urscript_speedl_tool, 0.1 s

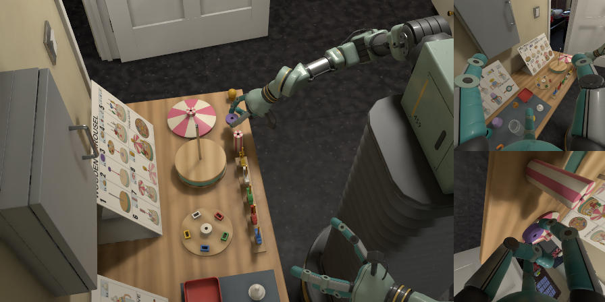R 8 1347 1055, -65 76 -1, -76 -65 -1, 42, tips 0 28 102, 26 11 151, -28 13 151. L 162 955 391, -78 25 58, 49 -34 80, 142, tips 0 82 147, 71 -41 147, -71 -41 147. Base. Camera 1406, -2 82 57, 100 2 0

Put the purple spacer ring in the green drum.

speedl(in_tool([0.065, 0.177, -0.113, -0.01, 0.10, -0.15]), a=5) # right
rq_move(206) # right
set_thumb([0.000, 0.000, 0.000]) # right
set_index([0.000, 0.000, 0.000]) # right
set_middle([0.000, 0.000, 0.000]) # right
speedl(in_tool([0.000, 0.000, 0.000, 0.00, 0.00, 0.00]), a=5) # left
rq_move(0) # left
set_thumb([0.000, 0.000, 0.000]) # left
set_index([0.000, 0.000, 0.000]) # left
set_middle([0.000, 0.000, 0.000]) # left
set_base([0.000, 0.000, 0.00])
